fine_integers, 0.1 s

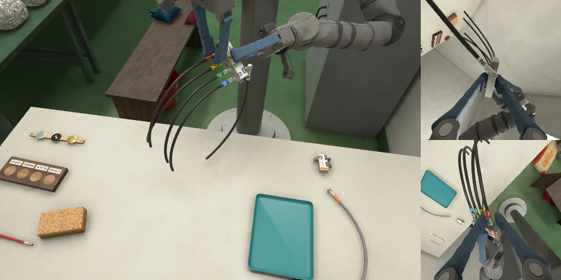R 653 -84 336, -5 4 -100, -65 -76 1, 21. L 633 -44 311, 73 -67 14, 36 55 75, 16. Camera 1228 13 753, -61 -13 -78, -16 99 -4
65268,-8395,33553,-29328,10738,971,2083,63331,-4355,31110,10340,9890,967,1643

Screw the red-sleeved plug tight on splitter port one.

65275,-8372,33392,-29345,10750,997,2109,62590,-5376,30617,6913,12206,-3449,23
